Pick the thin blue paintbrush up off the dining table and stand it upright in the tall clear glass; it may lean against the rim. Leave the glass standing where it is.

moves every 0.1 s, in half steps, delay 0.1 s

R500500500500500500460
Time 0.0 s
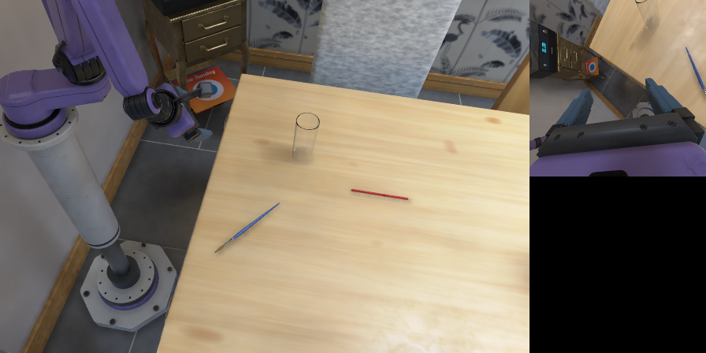C553 R475668412526574563555542428094e436569404

R505514490497500497460
R515538471495498491460
R527560452491498486500
R536580436487498481460
R539590426484498480482
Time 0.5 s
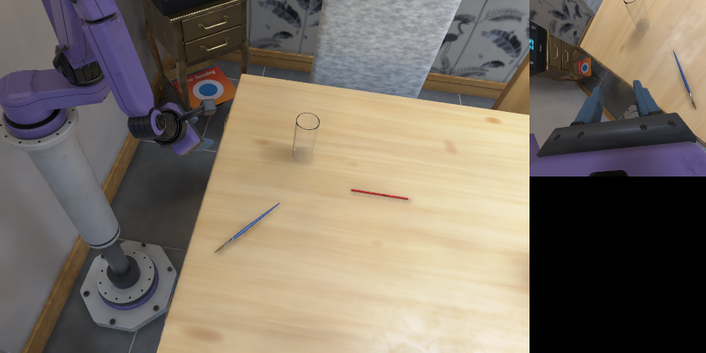C553 R481680403532575558560532426054e445576391

R541592426483496483500
R542592427481496483500
R540594428482496485500
R539596433482496485500
R539598437483496487500
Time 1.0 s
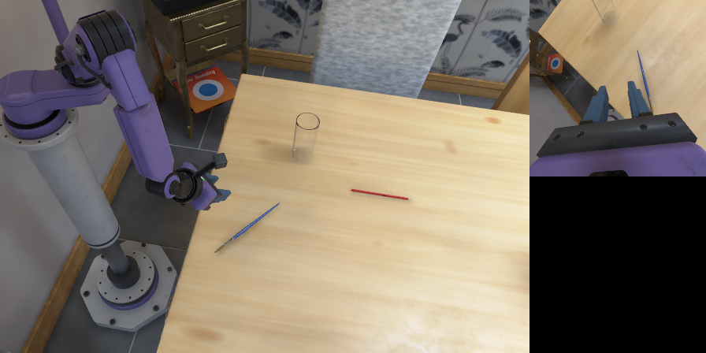C553 R492707383542577548566511426036e457598371

R532588448486496490500
R522568462488496491500
R513540478
R505516492
hold
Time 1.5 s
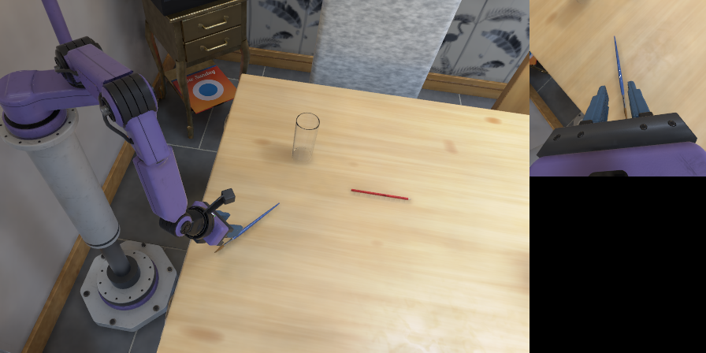C553 R497722375545578544569501427036e461612364

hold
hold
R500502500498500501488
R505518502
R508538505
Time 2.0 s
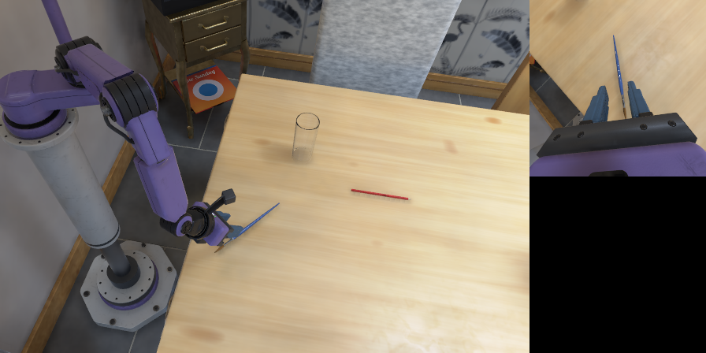C553 R497724375545579543569501427036e462614365

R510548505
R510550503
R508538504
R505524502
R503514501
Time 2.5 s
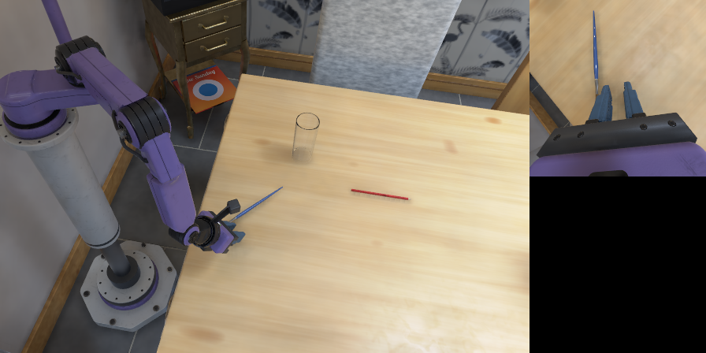C553 R500735376545579543569501427024e465624364

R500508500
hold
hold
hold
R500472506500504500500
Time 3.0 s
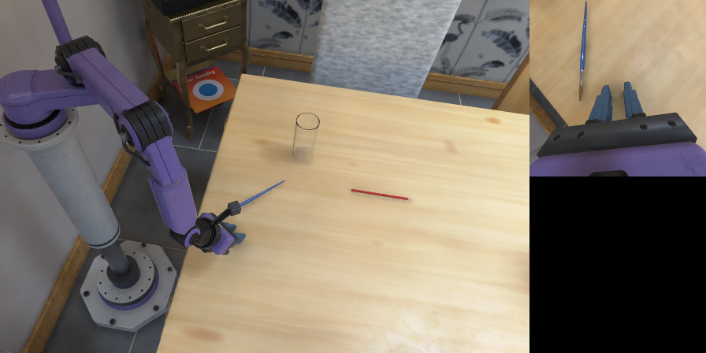C553 R500736376545579543569500427024e465625364

R501446521499506498500
R504452552499512498500e493450556
R504474582500516500500
R504498588500514500500
R504514575500510500500
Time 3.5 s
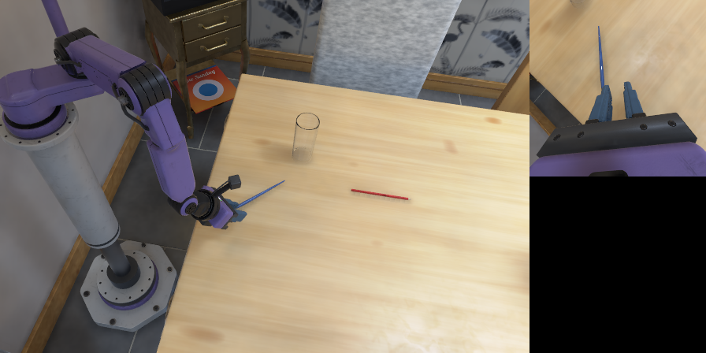C553 R501727391550578537560499420024e465616378

R501530551
R501538525
R502532510
R501524504
R500514500
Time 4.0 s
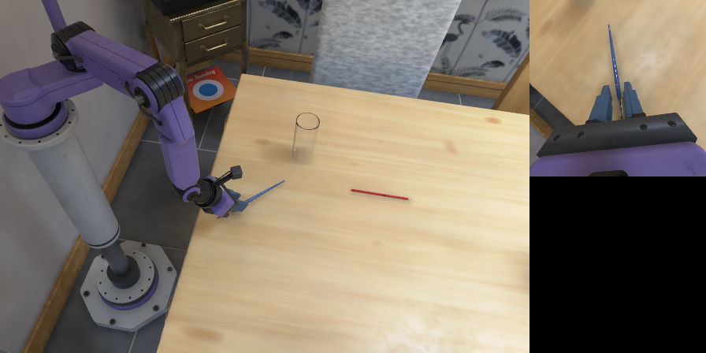C553 R501735399551578536558500419024e468623383

R500508500
hold
hold
hold
R499500498500500500476
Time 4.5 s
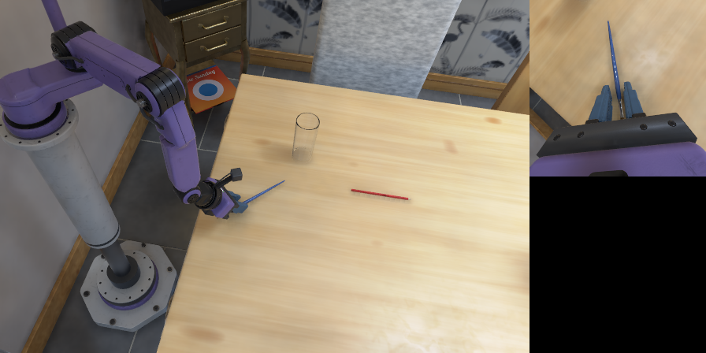C553 R501736399551578536558500419024e468624383

hold
R500500500
hold
hold
hold
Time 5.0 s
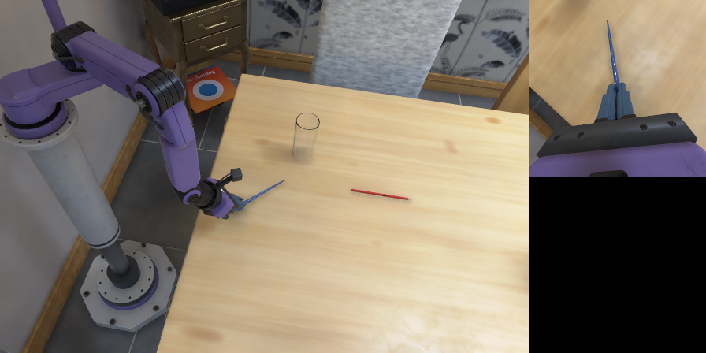C553 R501736399551578536558500419007e468624383

R500484500499496498500
R501454502494492496500
R502428506486480490500
R505410513476466481500
R508404516470456475500
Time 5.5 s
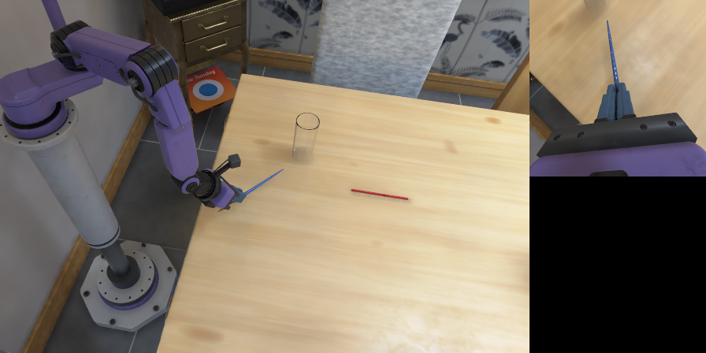C553 R502722400552578535569486429007e464610388

R511410519465452474500
R513416523465452474500
R515420524465452474500e473436548
R520424525463452475500e480438544
R521428529463452475500e478444546
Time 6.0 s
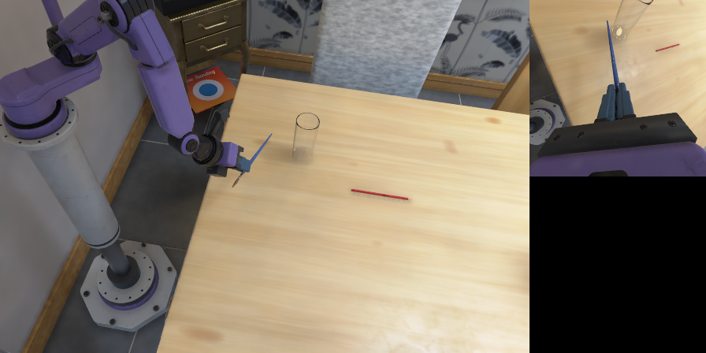C553 R505698406555577533584450477007e456591402

R524428530463454475500e475450547
R526430531463454475500e473454548
R531432531462454478500e474458546
R534434535462454478500
R537436538461456476500
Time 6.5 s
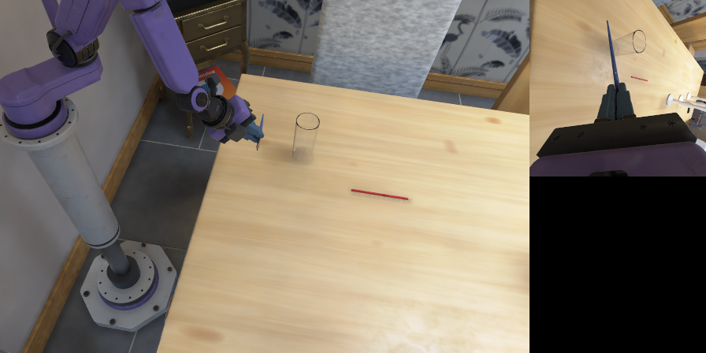C553 R513679415558576530568435533007e449579415

R540440541461456476500e479476542
R543442542460456476500
R545446541460456476500
R548452544460456478500e495490527
R551458547458456479500
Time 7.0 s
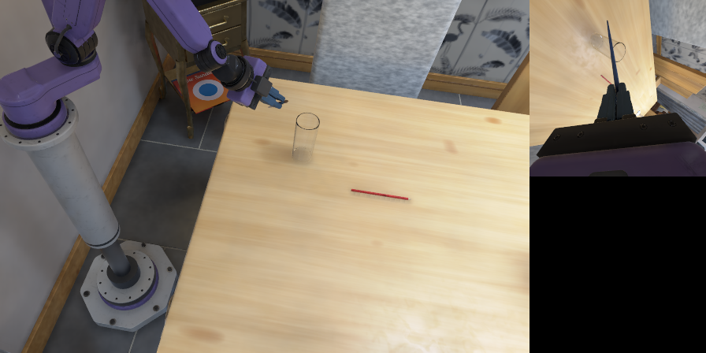C553 R525664426562573527529446579007e444574425

R555462546458458477500
R558470549458458477500
R558480549456460480500e524508519
R559488551456460480500
R554496542462464482500
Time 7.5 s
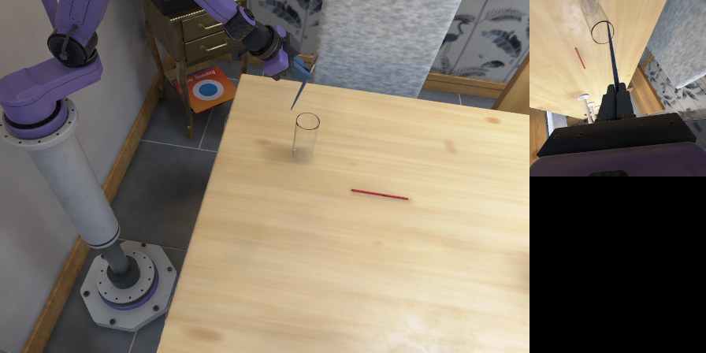C553 R541657440567571523485483597007e449576432

R542504534469472486500
R527504522481484490500
R512502509492494495500
hold
hold
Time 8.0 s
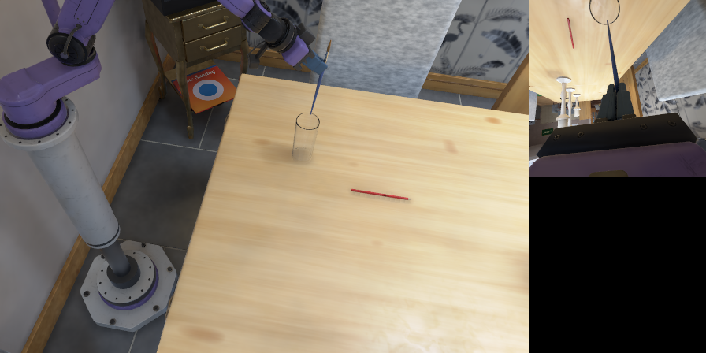C553 R547658445569569521470500596007e453579435

hold
R499518498
R499538496e518514498
R499554498501500502500e525522499
R499564498e529532502
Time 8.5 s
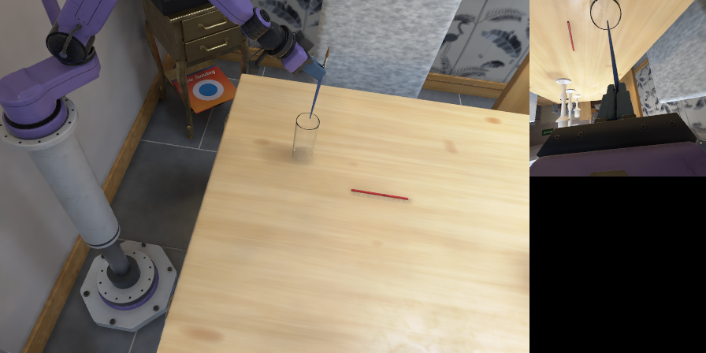C553 R547665444569569521471500596007e456582435

R498566501e527536505
R499562498e527536503
R500568500e529540502
R498574501e532544501
R500572500e532544499
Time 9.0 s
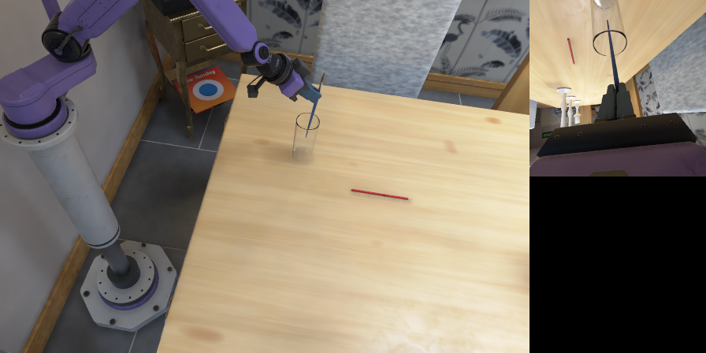C553 R547684444569569521471499596007e465593435

R500566500e531542497
R498550501e525532497
R498532501e516520498
R500518500e510512498
R500512500e508506497
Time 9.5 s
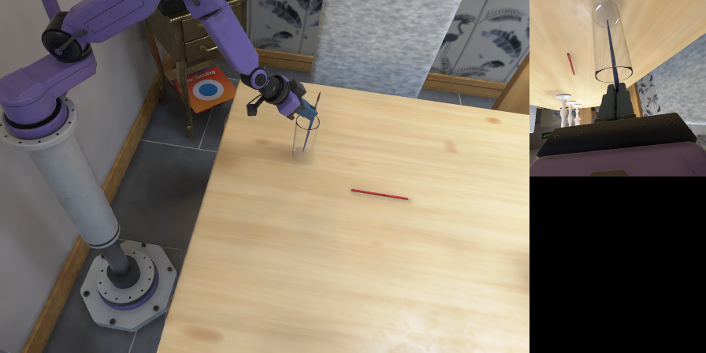C553 R547696444569569521471500596007e470600435

hold
hold
hold
R500500500500500500519
hold
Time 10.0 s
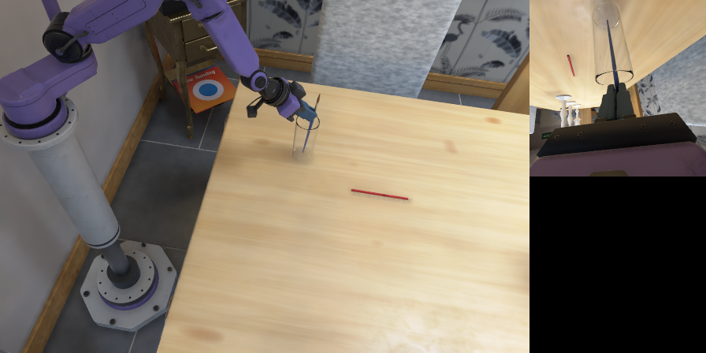C553 R547697444569569521471500596007e471601435

hold
hold
hold
hold
R490492495
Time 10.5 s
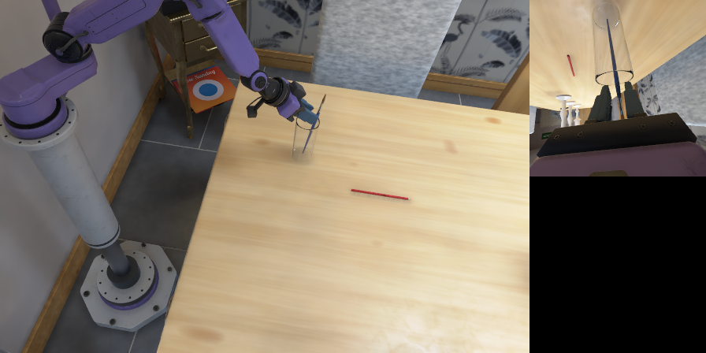C553 R547697444569569521471500596026e471601435

R471476491e487468492
R455458487500500500534e474446488
R444444482e460434485
R447442483e455438487
R460450489
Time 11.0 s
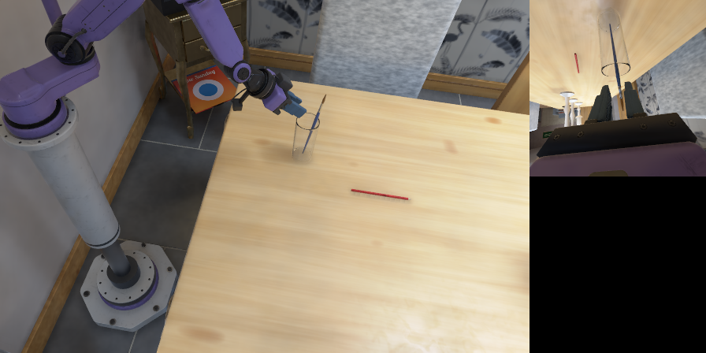C553 R535685441569569521471500596043e462587432

R476468494
R492486496
R499498498
R500500500
hold
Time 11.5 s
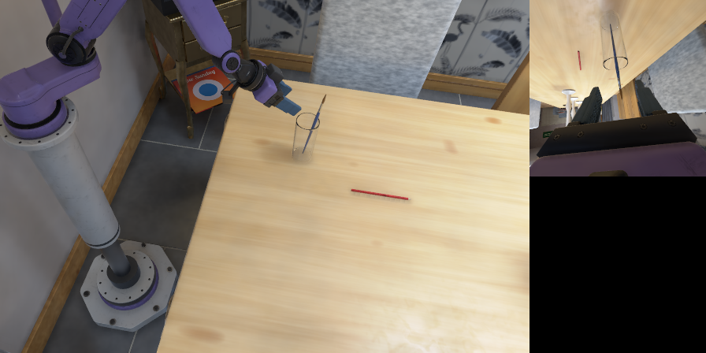C553 R532681440569569521471500596060e459583431

hold
hold
hold
hold
hold
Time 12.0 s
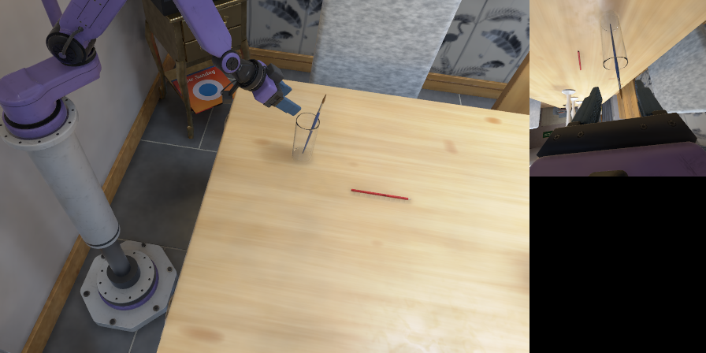C553 R532681440569569521471500596060e459583431

hold
hold
hold
hold
hold
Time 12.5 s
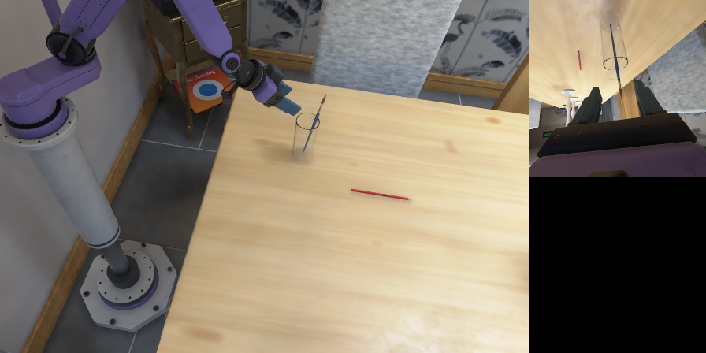C553 R532681440569569521471500596060e459583431

hold
hold
hold
hold
hold
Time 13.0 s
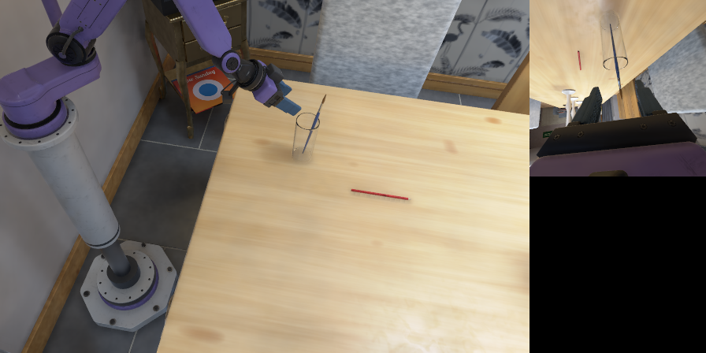C553 R532681440569569521471500596060e459583431

done
